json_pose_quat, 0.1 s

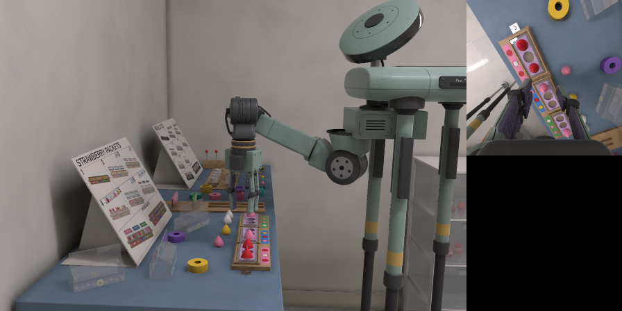R 539 245 125, 0 1 -100, 90 -43 0, 44. Base. Camera 491 1389 447, 6 -98 -16, -100 -7 1
{"arm": {"position": [0.539, 0.245, 0.125], "rotation": [0.002, -0.845, -0.535, -0.003], "gripper": 0.044}, "base": [0.000, 0.000, 0.000]}

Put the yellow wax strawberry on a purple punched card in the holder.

{"arm": {"position": [0.546, 0.228, 0.119], "rotation": [-0.002, -0.886, -0.463, 0.000]}}
